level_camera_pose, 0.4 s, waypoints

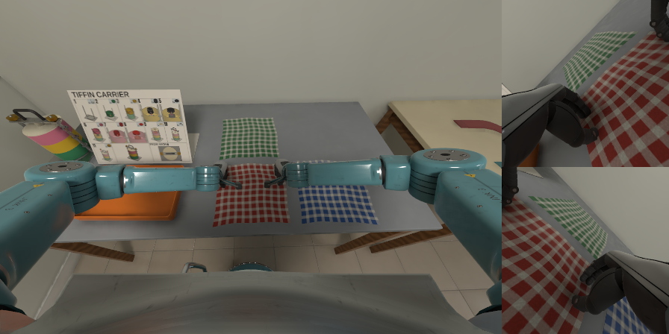R 116 597 360, 0 100 0, -4 0 100, 32, tips 15 25 123, 21 70 125, 4 73 125. L -110 597 349, 1 100 0, 4 0 -100, 30, tips 15 -26 123, 21 -70 125, 4 -72 124. Base. Head 0 55. Camera 611, 0 82 57, 100 0 0
R529649340500600500496500600032t500500500i500500500m500500500 L472649337501600500504500400030t500500500i500500500m500500500 B500500500 E500500

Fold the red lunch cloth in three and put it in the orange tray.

R529650339500600500496500600000t501520495i500485497m500489498 L472650336500600500504500400000t501483496i499514497m500510499
